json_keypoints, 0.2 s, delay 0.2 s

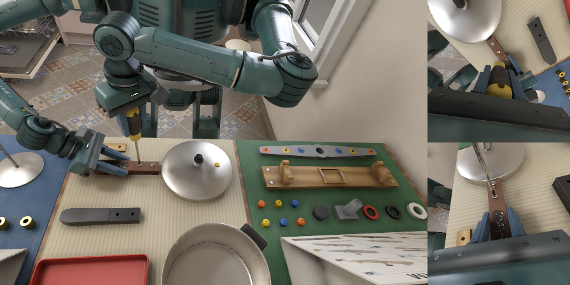R 331 -135 19, 1 81 -59, 100 -1 0, 33. L 331 -92 173, 1 0 -100, 65 -76 0, 32. Base. Camera 725 3 584, -64 16 -75, 8 99 13
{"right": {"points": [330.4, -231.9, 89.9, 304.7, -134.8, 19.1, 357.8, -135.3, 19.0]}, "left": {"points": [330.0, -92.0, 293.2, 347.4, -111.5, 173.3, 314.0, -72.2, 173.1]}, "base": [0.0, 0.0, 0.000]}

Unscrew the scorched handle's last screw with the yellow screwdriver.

{"right": {"points": [330.7, -231.9, 89.1, 321.3, -135.0, 18.2, 341.7, -135.2, 18.2]}, "left": {"points": [331.1, -91.1, 294.6, 328.6, -101.3, 174.7, 334.4, -81.8, 174.6]}, "base": [-0.2, -0.2, 0.000]}
